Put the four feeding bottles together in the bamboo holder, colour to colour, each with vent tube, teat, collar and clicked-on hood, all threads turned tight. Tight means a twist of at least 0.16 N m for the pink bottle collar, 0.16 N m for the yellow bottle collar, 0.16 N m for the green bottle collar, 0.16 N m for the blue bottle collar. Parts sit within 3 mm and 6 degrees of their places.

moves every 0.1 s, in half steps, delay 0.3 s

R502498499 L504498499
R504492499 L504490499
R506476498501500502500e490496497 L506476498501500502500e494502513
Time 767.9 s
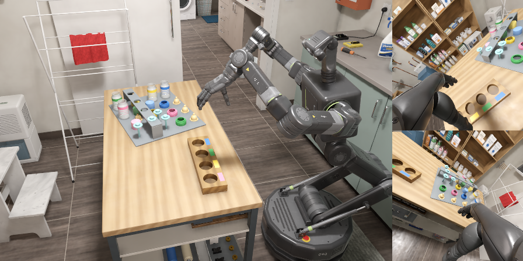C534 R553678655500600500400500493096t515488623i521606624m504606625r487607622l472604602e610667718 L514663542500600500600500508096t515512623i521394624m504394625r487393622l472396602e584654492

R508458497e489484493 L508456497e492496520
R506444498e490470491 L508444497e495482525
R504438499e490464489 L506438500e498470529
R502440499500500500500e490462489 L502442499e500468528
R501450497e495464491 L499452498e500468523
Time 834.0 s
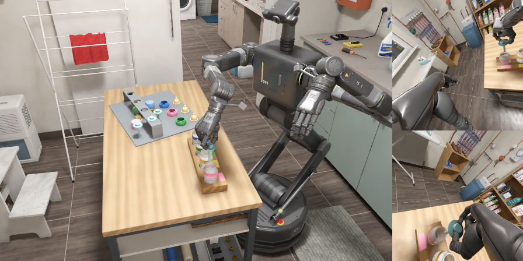C534 R509688501499600500442500419010t518529607i518563608m507545563r490543556l478542551e513645601 L590657489500600500565500576096t515512623i521394624m504394625r487393622l472396602e672650501

hold
hold
hold
hold
hold
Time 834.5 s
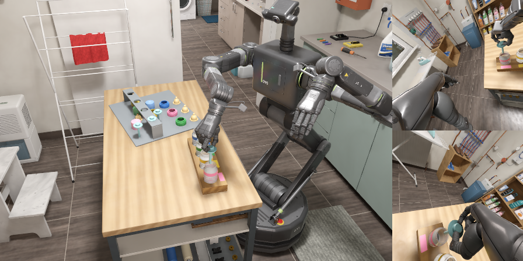C534 R509689500500600499443499418010t518529607i518563608m507545563r490543556l478542551e514647600 L590657489500600500565500576096t515512623i521394624m504394625r487393622l472396602e672650501

R500518504
R500540506501500497500
R500558506502500495500
R500560504
R500558504501500497500
R501552504
R501540504
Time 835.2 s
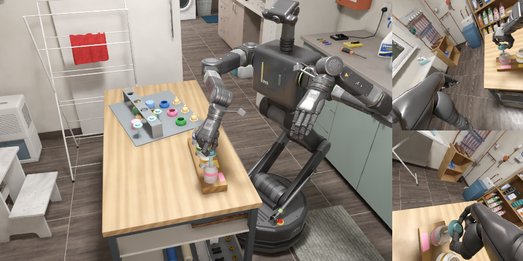C534 R509696501502600500443501418010t518529607i518563608m507545563r490543556l478542551e513650600 L590657489500600500565500576096t515512623i521394624m504394625r487393622l472396602e672650501

R501528502
R501514504
hold
hold
hold
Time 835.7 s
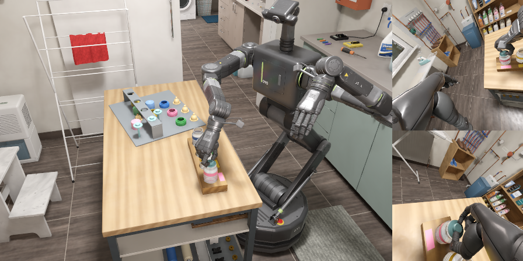C534 R509708501503600501444502418010t518529607i518563608m507545563r490543556l478542551e514656600 L590657489500600500565500576096t515512623i521394624m504394625r487393622l472396602e672650501

Rt500503498i501495498
R499498503t500501499i500498499
R499496503t500499500i500501500
R499490503t500498500
R497472510500506500500t500497500i500502500 L499498503
R489456523500514500500t500497500i500502500
R468462563501530502500t499494500i499507500m500499504r500498502l500499501e459480539
R446482601501546502500m500499506r500498506l500500503
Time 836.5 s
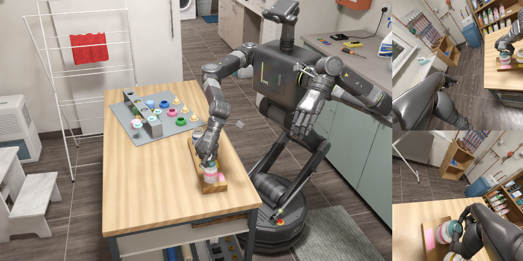C534 R509708501503600501443502418012t518528606i518565608m507545563r490543556l478542551e513656600 L590657489500600500565500576096t515512623i521394624m504394625r487393622l472396602e672650501

R433496625500554500500m500500506r500500505l500499504
R431500630500554500500m500500506r500500503
R431500630500554500500m500500505r500500502l501497504
R434500627503554501500m500500504r500500502l501498503 L503498501
R432502628503554501500r500500502l501499503
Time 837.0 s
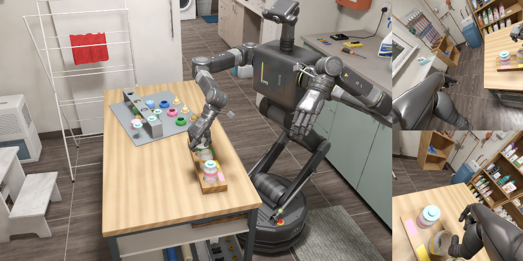C534 R498702521502600500420501440021t517522606i517572608m507544569r490541561l478541555e502652612 L589657490500600500565500576096t515512623i521394624m504394625r487393622l472396602e672650500

R431502630502554499500r500500502
R431502630502554499500m500500501r500500502l500500502
R431502630502556499500r500500502e475508582
R432502628502554499500
R432504628502554499500r500499501
